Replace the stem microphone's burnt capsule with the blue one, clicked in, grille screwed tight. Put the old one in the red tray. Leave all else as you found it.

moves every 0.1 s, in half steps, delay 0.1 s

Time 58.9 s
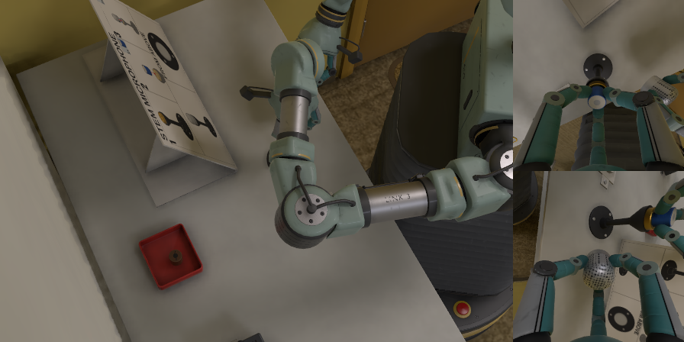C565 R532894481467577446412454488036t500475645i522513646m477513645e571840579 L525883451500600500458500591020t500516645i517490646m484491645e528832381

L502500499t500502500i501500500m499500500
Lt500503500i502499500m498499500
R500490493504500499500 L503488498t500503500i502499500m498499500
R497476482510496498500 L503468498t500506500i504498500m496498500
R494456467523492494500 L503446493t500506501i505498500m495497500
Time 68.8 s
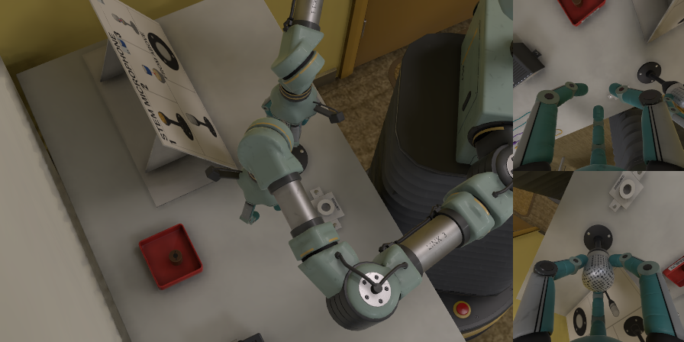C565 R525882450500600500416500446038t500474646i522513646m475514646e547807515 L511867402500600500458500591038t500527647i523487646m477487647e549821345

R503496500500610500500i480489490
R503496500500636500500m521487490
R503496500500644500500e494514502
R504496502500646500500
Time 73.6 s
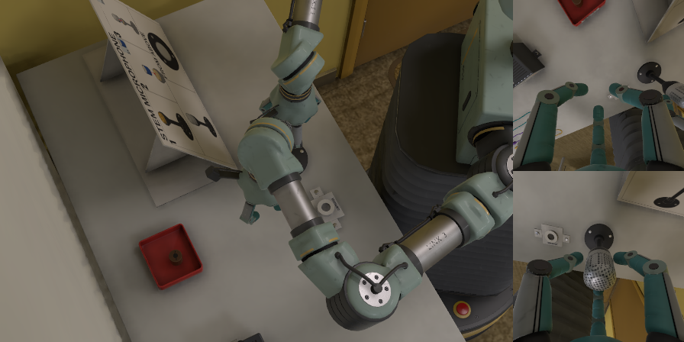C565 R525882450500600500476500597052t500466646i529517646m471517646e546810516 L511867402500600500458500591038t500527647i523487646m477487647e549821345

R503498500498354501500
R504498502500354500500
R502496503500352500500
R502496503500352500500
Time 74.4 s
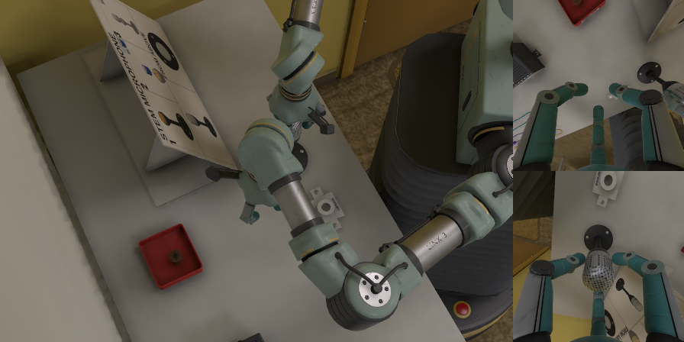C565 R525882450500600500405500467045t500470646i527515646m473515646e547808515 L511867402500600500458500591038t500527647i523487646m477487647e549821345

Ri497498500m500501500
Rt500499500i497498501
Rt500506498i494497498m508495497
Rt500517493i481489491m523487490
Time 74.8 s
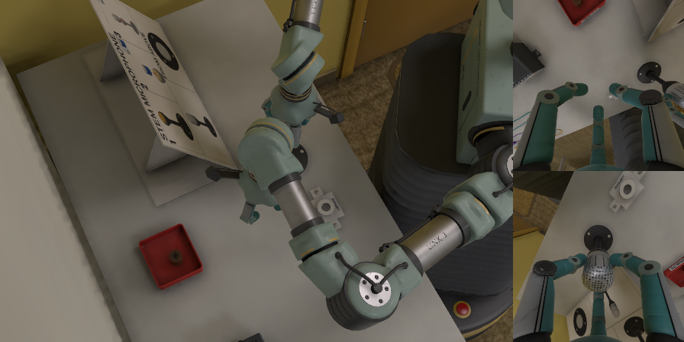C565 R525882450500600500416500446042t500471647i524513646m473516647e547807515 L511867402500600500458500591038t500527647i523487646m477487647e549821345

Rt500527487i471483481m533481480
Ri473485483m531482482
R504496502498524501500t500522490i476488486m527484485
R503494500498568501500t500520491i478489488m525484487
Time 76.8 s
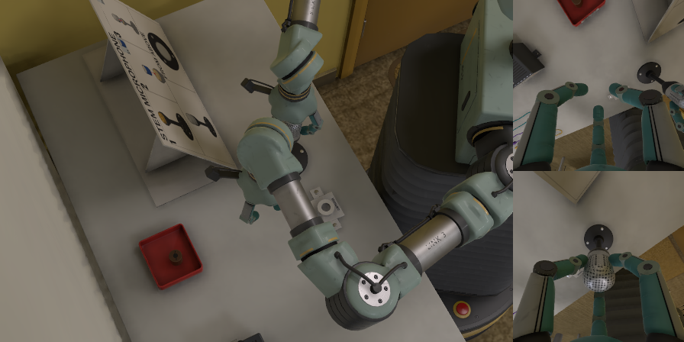C565 R525883450500600500581500559037t500474646i523512645m477515646e545812517 L511867402500600500458500591038t500527647i523487646m477487647e550821345

R506496498500648500500
R506496498499646498500
R506496498497646500500t500518493i479491490m520485489
R505496497498646501500e492526503
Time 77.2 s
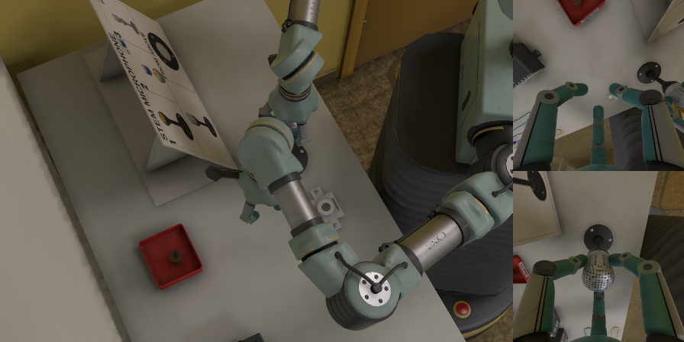C565 R525883450500600500598500480037t500473646i523512645m477514646e545814517 L511867402500600500458500591038t500527647i523487646m477487647e550821345

R505496497500648500500
R503496498500648500500
R503496498499648498500
R503496498500646500500t500518493i480492491m519486490
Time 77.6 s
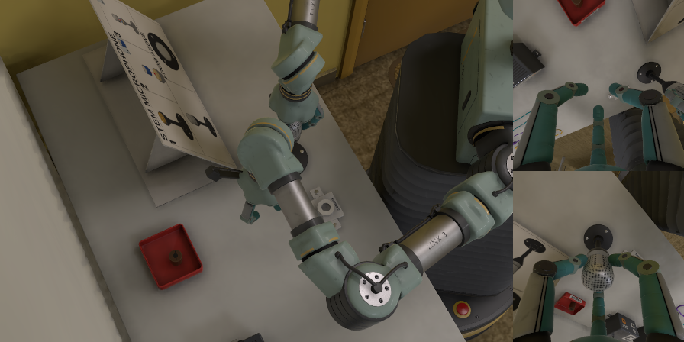C565 R525883450500600500551500414037t500473646i522511645m477514646e544817518 L511867402500600500458500591038t500527647i523487646m477487647e550821345

R502496499498634501500t500509497i490496496m510493496
R502496499498610501500t500501500i501500500m501500500
Rt500499500i502501500m499501500
R503498500500510500500t500498500i502502500m498502500
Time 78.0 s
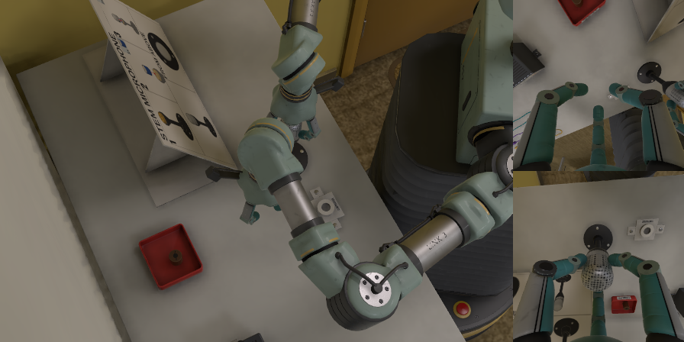C565 R525883450500600500481500402040t500471647i524511646m475514646e543821518 L511867402500600500458500591038t500527647i523487646m477487647e550821345

R503498500500454500500t500497499i503502500m497502499
R504498502500404500500t500497499i503502500
R502498503500374500500m498501500
R502498503500360500500i502502500
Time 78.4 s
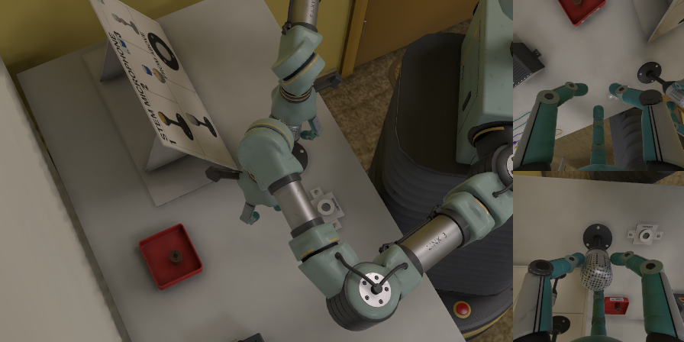C565 R525883449500600500507500400047t500468646i527514646m473516646e543820518 L511867401500600500458500591038t500527647i523487646m477487647e550821345

R502498503500356500500i502502501m499501501
R503498500500354500500i502502501
R504498502500352500500t500499501m499500501
R503496500500352500500i501501500m499500500
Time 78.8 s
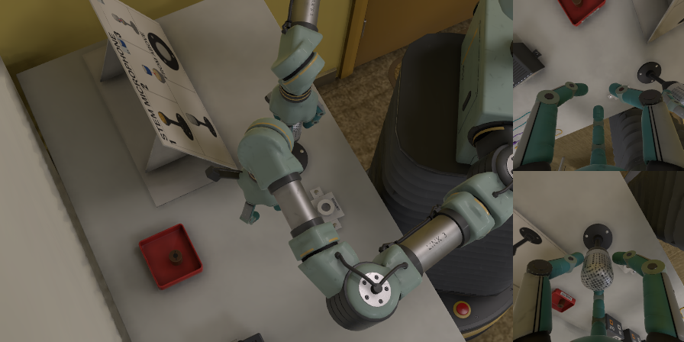C565 R525883450500600500578500437050t500467646i529516646m471517647e544817517 L511867402500600500458500591038t500527647i523487646m477487647e549821345

R504496502500354500500
R501496502498354501500i500501500
R502498503498354501500
R502498503500352500500
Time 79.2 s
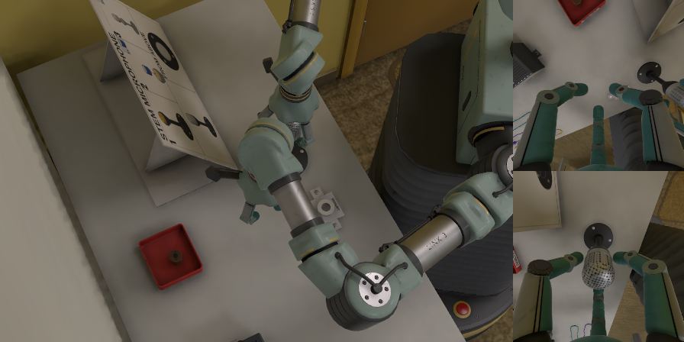C565 R525883449500600500599500515052t500466647i529517646m471517647e545814517 L511867402500600500458500591038t500527647i523487646m477487647e549821345

R504498502500352500500
R503496500501352502500
R503498500498354501500
R503498500500354500500
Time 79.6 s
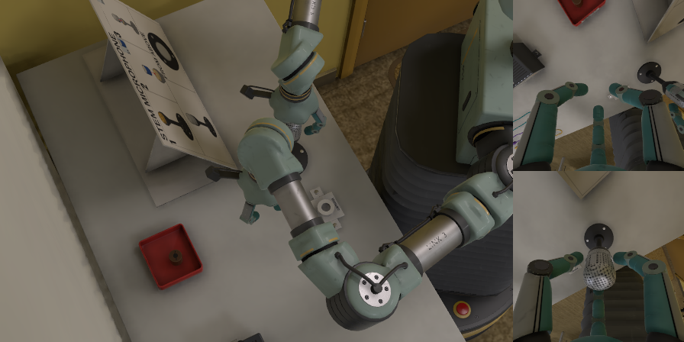C565 R525883450500600500555500583052t500466647i529517646m471517647e545811516 L511867402500600500458500591038t500527647i523487646m477487647e549821345

R502498503500354500500
R501496502500352500500
R502496503498352501500
R503498500498352501500
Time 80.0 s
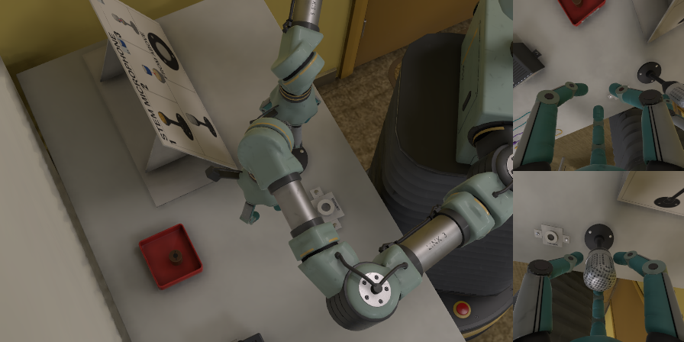C565 R525883450500600500476500597052t500466647i529517646m471517647e546810516 L511867402500600500458500591038t500527647i523487646m477487647e549821345

R504498502500354500500
R503498500500354500500
R503496500500354500500
R503498500500352500500
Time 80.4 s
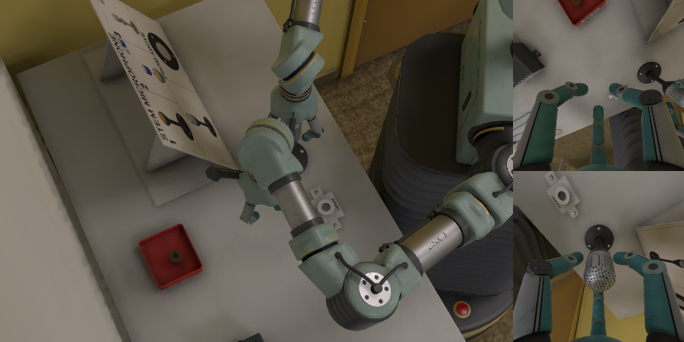C565 R525883450500600500412500548052t500466647i529517646m471517647e546809515 L511867402500600500458500591038t500527647i523487646m477487647e549821345

R502498503500352500500t500506500i496498500m504498500
R502498503500352500500
R502496503498378501500t500506500i496498500m504498500
R503496500498422501500t500504500i496498500m504497500
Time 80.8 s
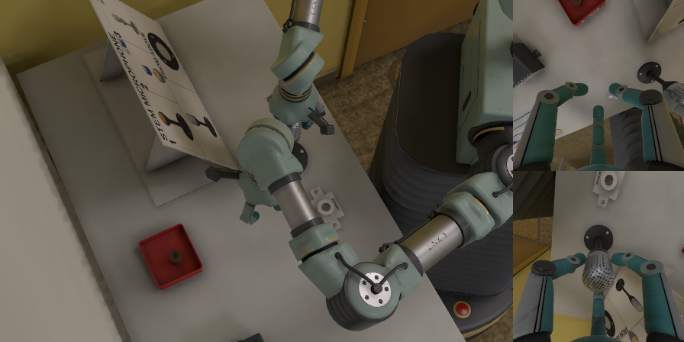C565 R525883450500600500406500467044t500471647i526515646m473516647e547808515 L511867402500600500458500591038t500527647i523487646m477487647e549821345

Rt500506498i494496498m507496498
R503498500t500515494i483490493m518490492
Rt500516493i483490491m520490490
Rt500512495i487492494m517492493
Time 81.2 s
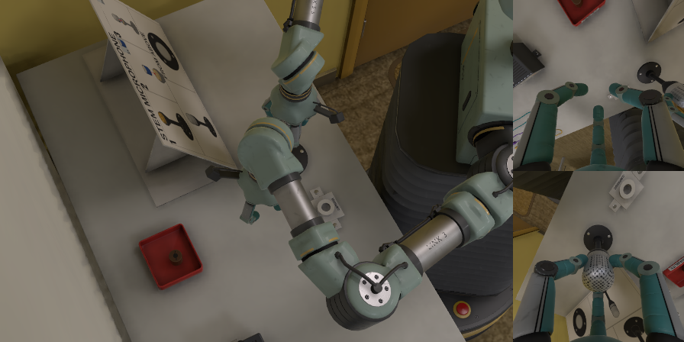C565 R525883450500600500416500446038t500474646i522513646m475514646e547807515 L511867402500600500458500591038t500527647i523487646m477487647e549821345

R503496500500508500500t500510496i490494495m514493494
R503496500500546500500i490494496m514494495
R503496500500590500500
R503496500500626500500t500512496i487494495m515492494
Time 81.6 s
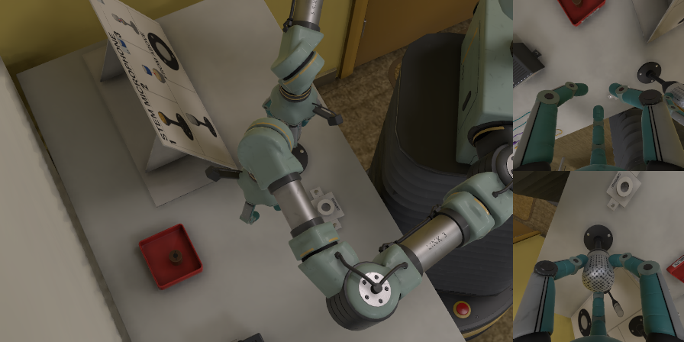C565 R525883450500600500410500456038t500474646i523512645m476514646e547807515 L511867402500600500458500591038t500527647i523487646m477487647e549821345

R503496500500642500500t500513495i485493494m517490493
R503496500500646500500t500511496i487494495m514491494
R504496502500646500500t500512495i486493494m516490493
R504498502500646500500t500513495i485492493m517489492e494516502
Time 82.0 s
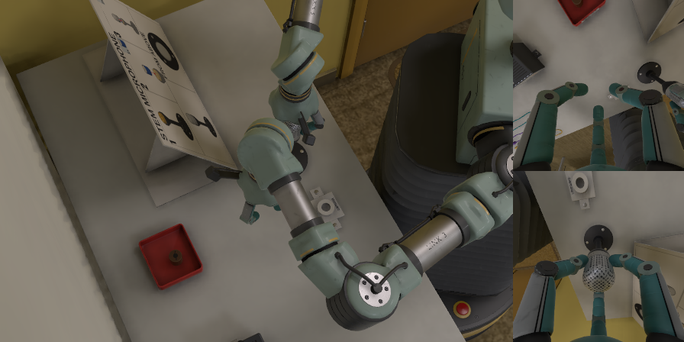C565 R525883450500600500405500532038t500475646i523513646m476515646e547808515 L511867402500600500458500591038t500527647i523487646m477487647e550821345

R504498502500648500500t500512495
R504498502500648500500m516489492
R504496502500648500500m515489493
R506496501500646500500
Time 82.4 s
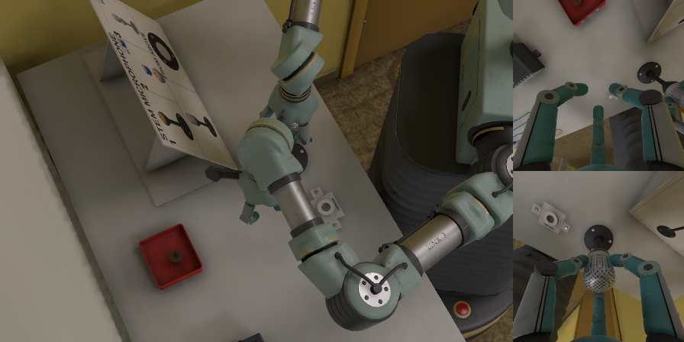C565 R525883450500600500460500592037t500475646i523513646m476515646e546810516 L511867402500600500458500591038t500527647i523487646m477487647e550821345

R506496501500646500500
R506498501499648498500
R506498501499648498500i483493493m515488493
R506496501499648498500
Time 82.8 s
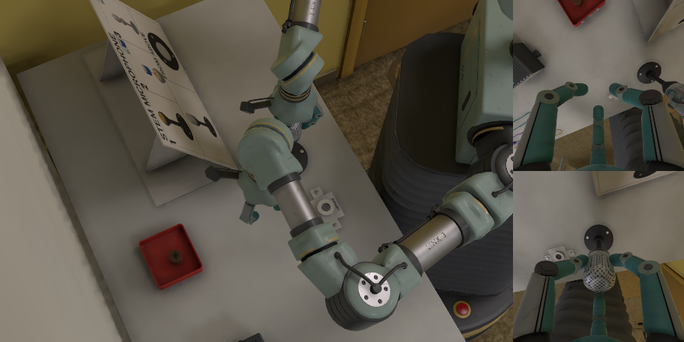C565 R525883450500600500541500591037t500475646i524513646m477515646e545811516 L511867402500600500458500591038t500527647i523487646m477487647e549821345

R507496500500646500500
R507498500500646500500
R507498500500646500500
R507498500499648498500i482494493
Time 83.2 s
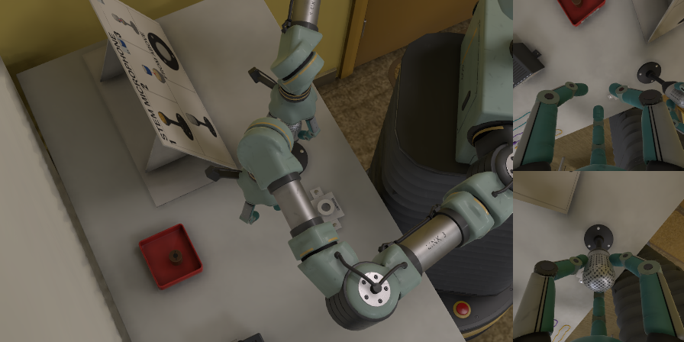C565 R525883450500600500595500532037t500474646i524512646m477514646e545812517 L511867402500600500458500591038t500527647i523487646m477487647e550821345

R506496498499648498500
R506498498499648498500e492526503
R506498498500646500500t500515494i481495492m516489492
R506498498500646500500
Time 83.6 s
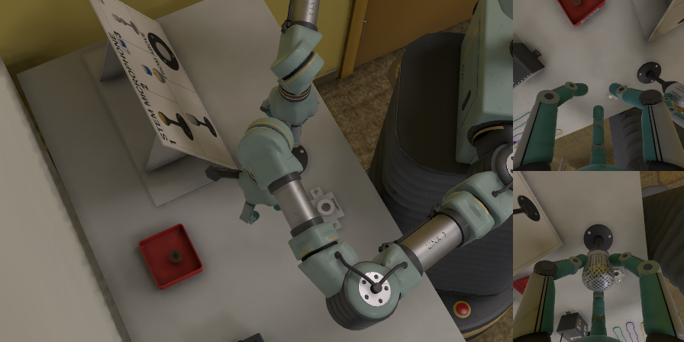C565 R525883450500600500587500451037t500473646i523512646m477513646e544815517 L511867402500600500458500591038t500527647i523487646m477487647e550821345

R503498498500646500500
R503496498498648501500
R503496498498644501500t500512496i486496495m513492494
R503498498498622501500t500504499i495498499m505497499
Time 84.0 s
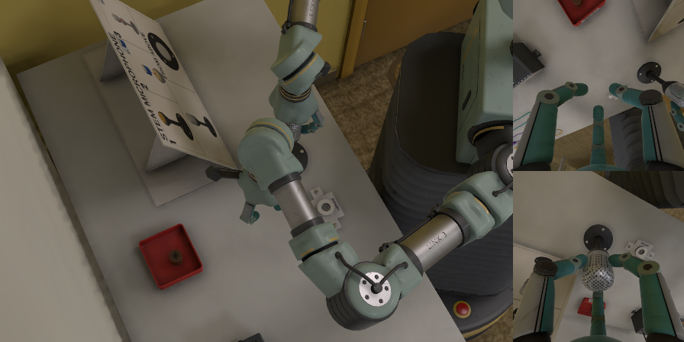C565 R525883450500600500523500403037t500473646i522512645m476513646e543818518 L511867402500600500458500591038t500527647i523487646m477487647e550821345

R502498499500590500500t500499500i501500500m499500500
R503498500500536500500t500498500i502501500m499501500
R503498500500484500500t500497500i503502500m498502500
R504498502500428500500t500497500i504503500m497502500
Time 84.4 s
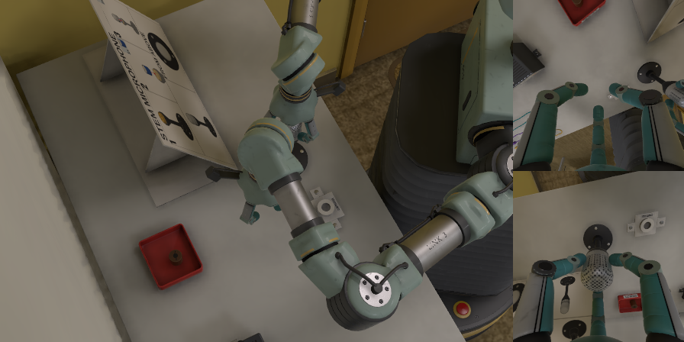C565 R525883449500600500478500403042t500470647i524513646m474514646e543820518 L511867401500600500458500591038t500527647i523487646m477487647e550821345

R502498503500388500500i503502500
R502498503500366500500
R501496502500356500500
R503496500500354500500t500499500i501501501m499501500
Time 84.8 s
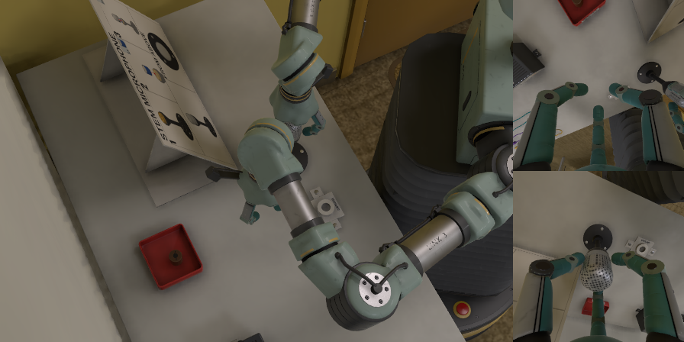C565 R525883450500600500537500407048t500468647i527515646m472515646e543818517 L511867402500600500458500591038t500527647i523487646m477487647e549821345

R503496500500354500500i502502501
R504498502498354501500t500499500
R502498503500354500500t500499500m500501500
R502498503500352500500m500501500
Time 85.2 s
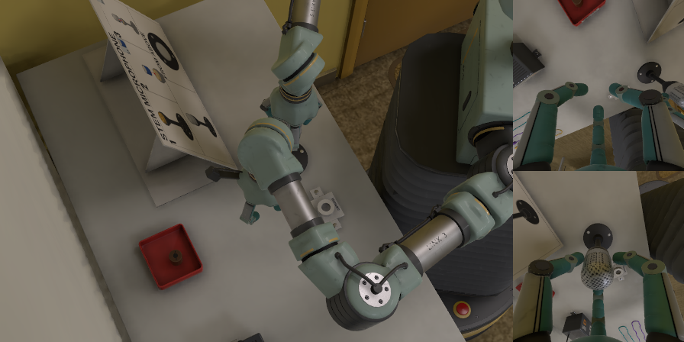C565 R525883449500600500593500464051t500467647i529516646m471516647e544815517 L511867401500600500458500591038t500527647i523487646m477487647e549821345

R502496503500352500500
R503498500500352500500
R503498500500354500500
R503498500498354501500
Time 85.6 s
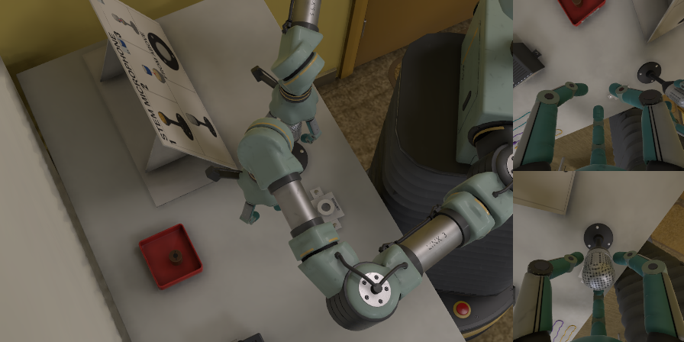C565 R525883450500600500589500545051t500466647i529516646m471517647e545812517 L511867402500600500458500591038t500527647i523487646m477487647e549821345

R502496503498354501500
R504496502500352500500
R502496503500352500500
R503498500500352500500
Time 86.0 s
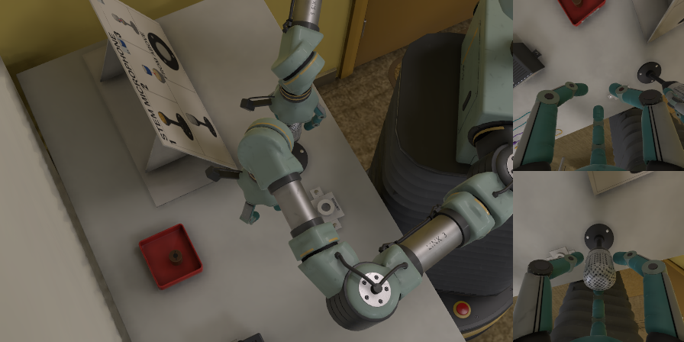C565 R525883450500600500527500596051t500466647i529517646m471517647e546811516 L511867402500600500458500591038t500527647i523487646m477487647e549821345

R501498502500354500500
R503498500498354501500
R503498500498352501500
R504498502498352501500
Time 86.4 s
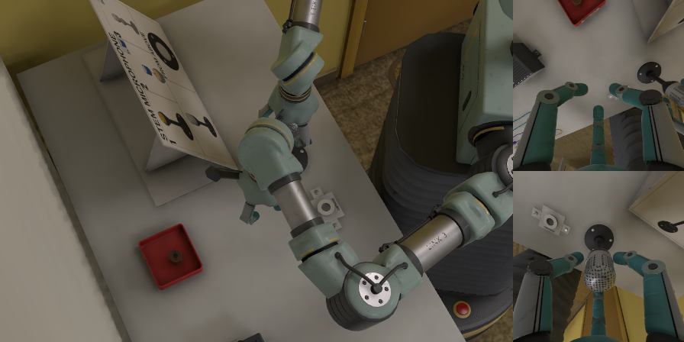C565 R525883449500600500447500585051t500466647i529517646m471517647e546809516 L511867402500600500458500591038t500527647i523487646m477487647e549821345

R502498503501352502500
R502498503501354502500
R503498500501354502500t500505500i497498500m503498500
R503496500500354500500t500508500i493496500m507496500
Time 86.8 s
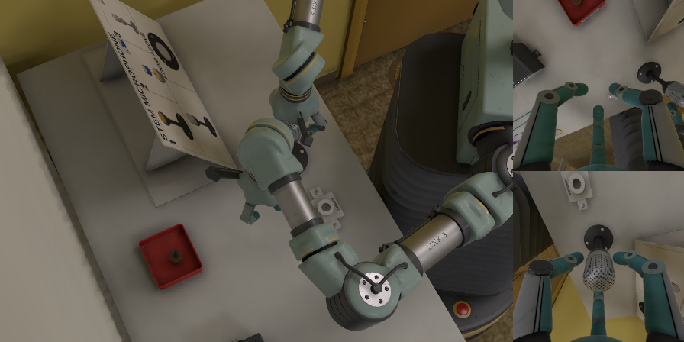C565 R525883450500600500402500518051t500466647i529516646m471517647e546808515 L511867402500600500458500591038t500527647i523487646m477487647e549821345

R503496500500360500500t500510497i489494496m511493496
R502496503500398500500t500520491i475486487m526485487
Rt500529483i465480475m538479474
R503496500t500531482i464479473m540479471
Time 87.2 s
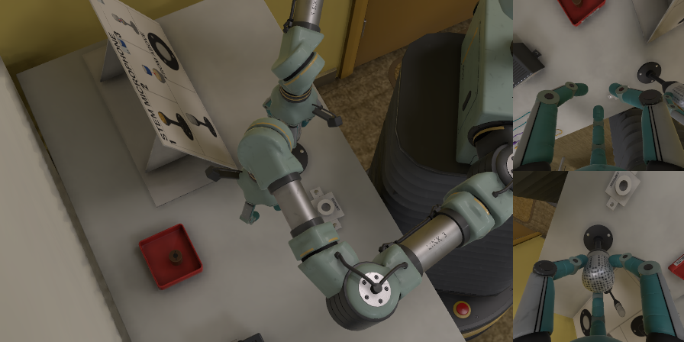C565 R525883450500600500414500449037t500474645i522513645m475513646e547807515 L511867402500600500458500591038t500527647i523487646m477487647e549821345

Rt500530483i465479474m539479472
hold
hold
R503494500500546500500
R503494500500592500500
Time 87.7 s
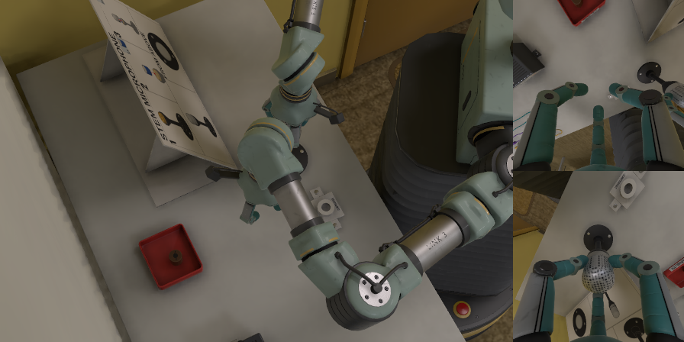C565 R525883450500600500416500445036t500475645i522512644m476513645e547807515 L511867402500600500458500591038t500527647i523487646m477487647e549821345

R503494500500630500500
R503494500500642500500
R503494500498646501500e495514503
R504494502498648501500
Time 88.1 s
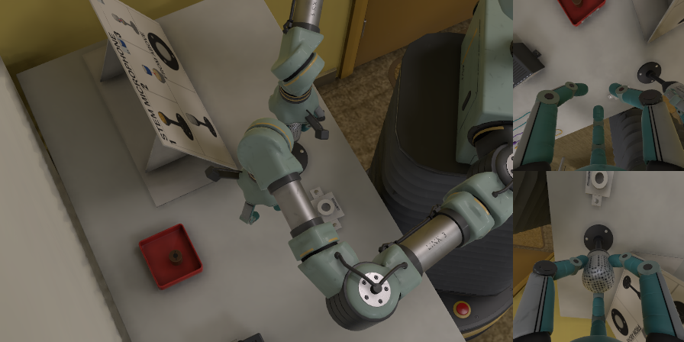C565 R525883450500600500400500501036t500475645i522512645m476514645e547808515 L511867402500600500458500591038t500527647i523487646m477487647e549821345

R504494502498648501500
R504494502499648498500
R506494501499648498500t500529484i463481474
R506494501500648500500
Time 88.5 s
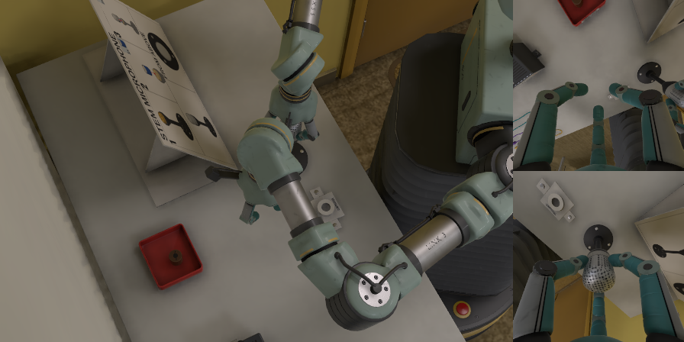C565 R525883450500600500434500575036t500475645i523511645m477514645e546809516 L511867402500600500458500591038t500527647i523487646m477487647e550821345

R506494501500648500500
R506494501500648500500
R506494501500648500500m536477472
R506494501500644500500
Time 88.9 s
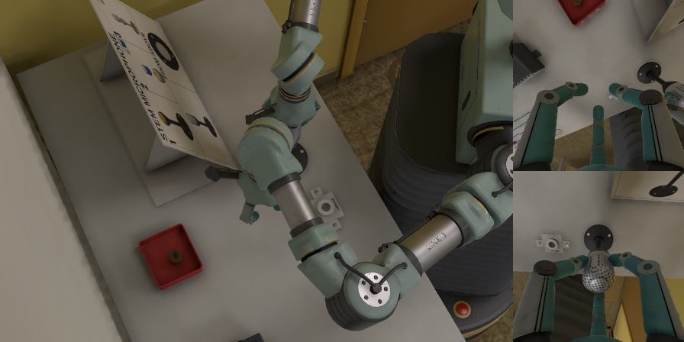C565 R525883450500600500511500599036t500475645i523512645m478514645e546811516 L511867402500600500458500591038t500527647i523487646m477487647e550821345

R507494500500624500500
R507494500498600501500
R507494500497582500500
R507494500497574500500i462482473m536477472
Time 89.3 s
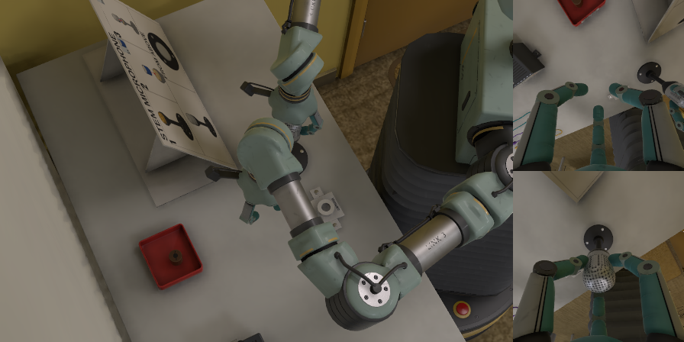C565 R525883450500600500575500566036t500475645i523511645m478514645e545812516 L511867402500600500458500591038t500527647i523487646m477487647e550821345

R506494498499572498500
R506494498500572500500
R506494498500572500500
R506494498500572500500
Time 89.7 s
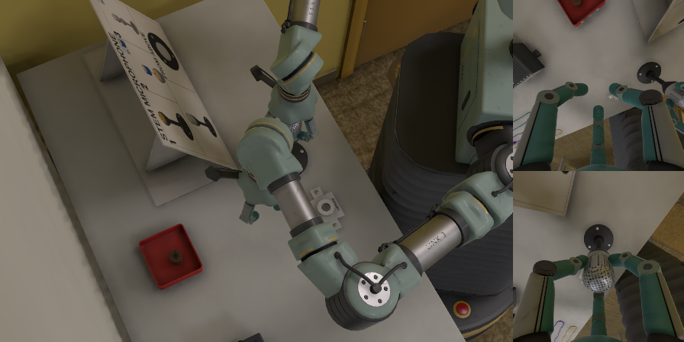C565 R525883450500600500595500530036t500475645i523511645m478514645e545813517 L511867402500600500458500591038t500527647i523487646m477487647e550821345

R506494498500572500500
R506494498500572500500i461484473m535476473
R506494498498572501500
R507494500498570501500i459486473m533474473
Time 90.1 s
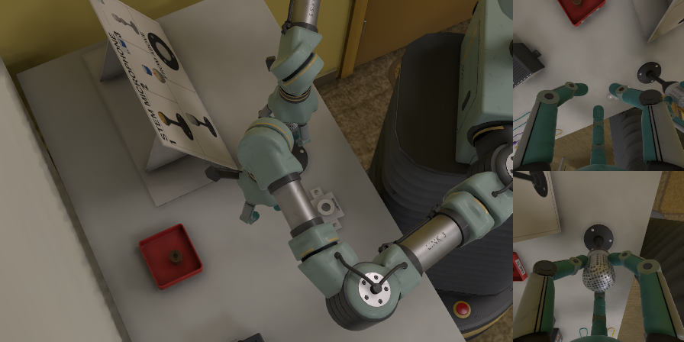C565 R525883450500600501599500490036t500475645i524510645m479515645e545814517 L511867402500600500458500591038t500527647i523487646m477487647e550821345

R507494500497558500500
R506494501499544498500
R504496502500484500500i456490473m529471474
hold
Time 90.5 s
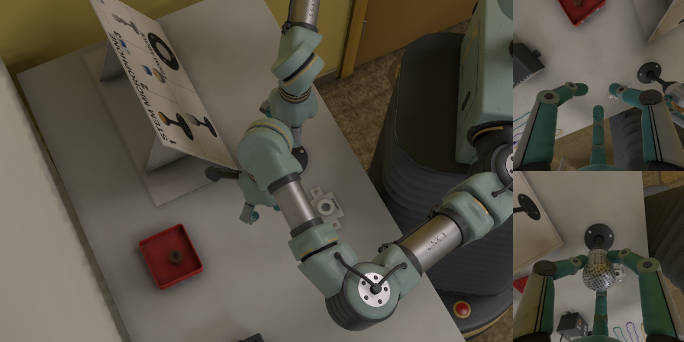C565 R525883450500600500591500458036t500474645i527506645m483517645e544815517 L511867401500600500458500591038t500527647i523487646m477487647e550821345

Ri455493472m527468473
hold
hold
R503498500
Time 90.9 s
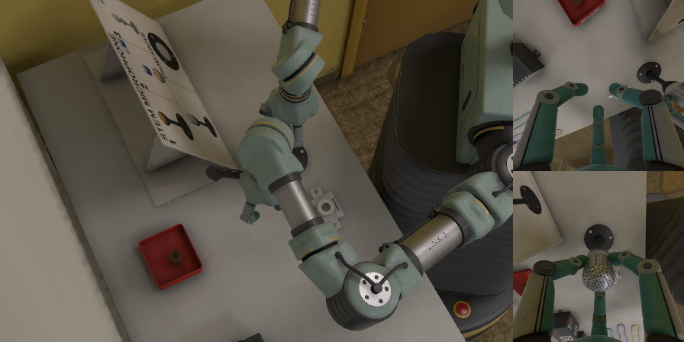C565 R525883450499600500595501470036t500474645i524509645m479515645e544814517 L511867402500600500458500591038t500527647i523487646m477487647e550821345

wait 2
Rt501530483i457491472m530469472
R503498500500500500500t501519491i470491484m523481485
R503496500500492500500t500503499i494499499m504496499
R503490500500486500500t500499500i501500500m499500500
R503474500t500498500i502501500m498501500
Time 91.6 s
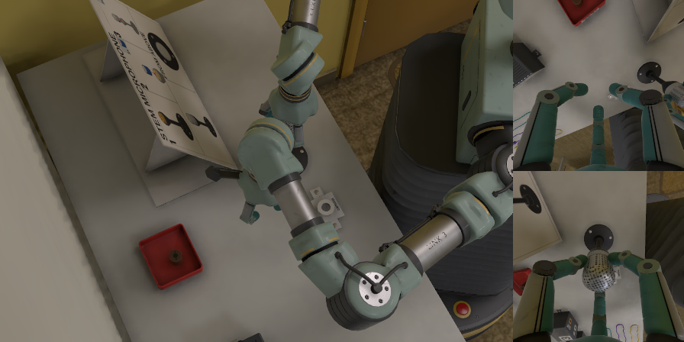C565 R525883450500600500596500471037t500473645i525509645m479515646e544814517 L511867402500600500458500591038t500527647i523487646m477487647e550821345

R503458500t500497500i502502500m498501500
R503442505t500494500i504504500m494503500
R504434509t500491500i506507500m492503500
R505428518t500494501i505507501m492503501
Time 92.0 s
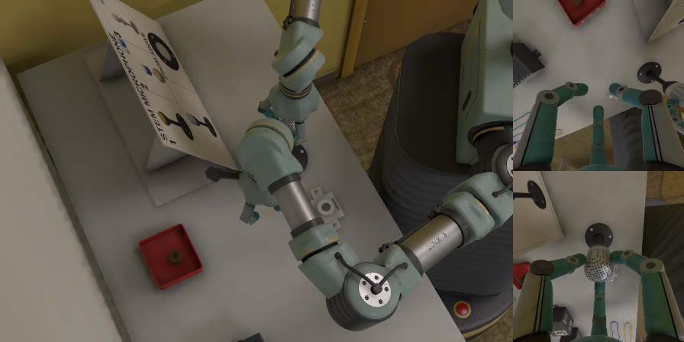C565 R525878450499600500597501476045t500469646i528512646m476517646e546811517 L511867401500600500458500591038t500527647i523487646m477487647e550821345

R509424530t500496501i503505501
R510420546
R513422554m498500500
R513432550
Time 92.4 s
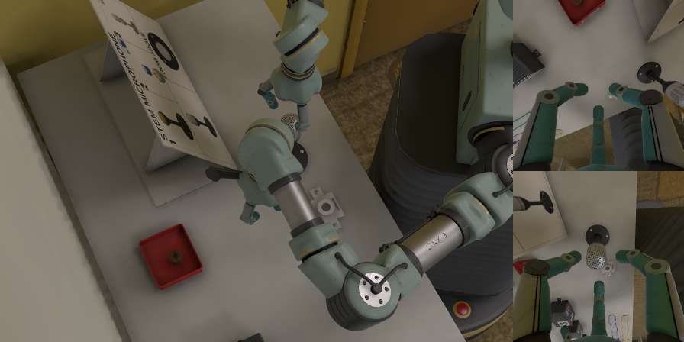C565 R526866454499600500597501476059t500462647i533518647m468519647e549803520 L511867401500600500458500591038t500527647i523487646m477487647e549821345

R511452536
R506472520
hold
hold
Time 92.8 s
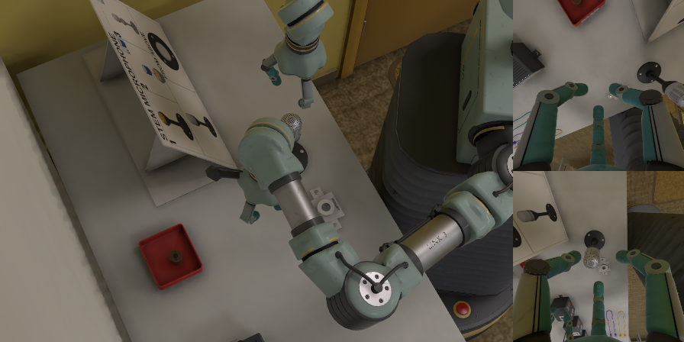C565 R527858460499600500597501476060t500462647i533519647m467519647e553798526 L511867402500600500458500591038t500527647i523487646m477487647e549821345

hold
hold
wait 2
R502498503
R503498505
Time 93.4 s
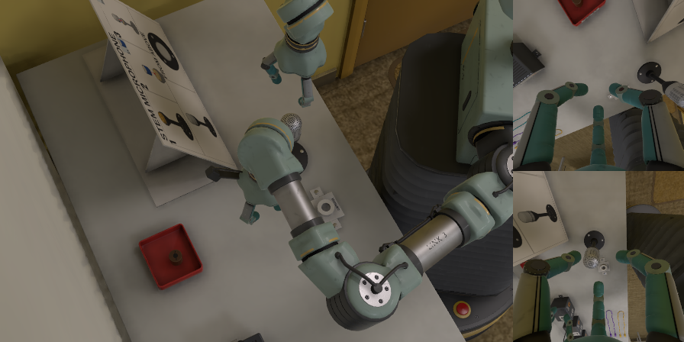C565 R527857460500600500597500476060t500462647i533519647m467519647e553797526 L511867402500600500458500591038t500527647i523487646m477487647e549821345

hold
hold
hold
hold
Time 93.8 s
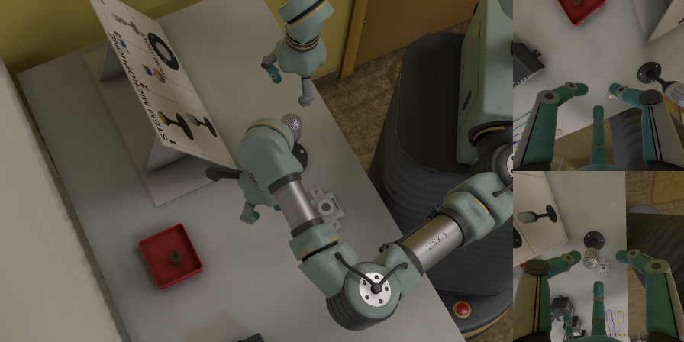C565 R527857461500600500597500476060t500462647i533519647m467519647e553797527 L511867402500600500458500591038t500527647i523487646m477487647e549821345

hold
hold
hold
hold
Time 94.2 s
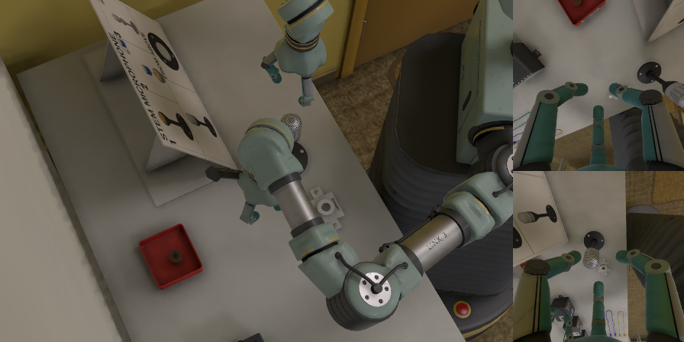C565 R527857461500600500597500476060t500462647i533519647m467519647e553797527 L511867402500600500458500591038t500527647i523487646m477487647e549821345

hold
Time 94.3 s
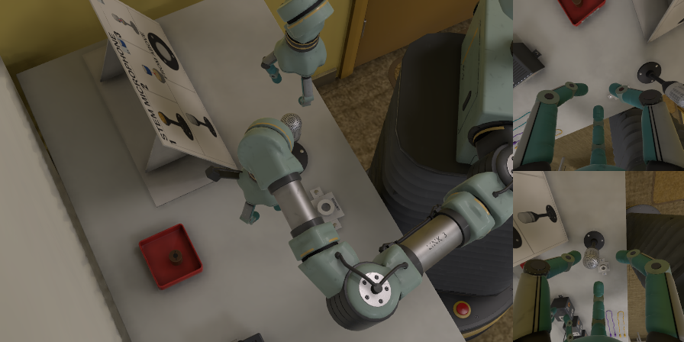C565 R527857461500600500597500476060t500462647i533519647m467519647e553797527 L511867402500600500458500591038t500527647i523487646m477487647e549821345

hold
hold
hold
hold
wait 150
done
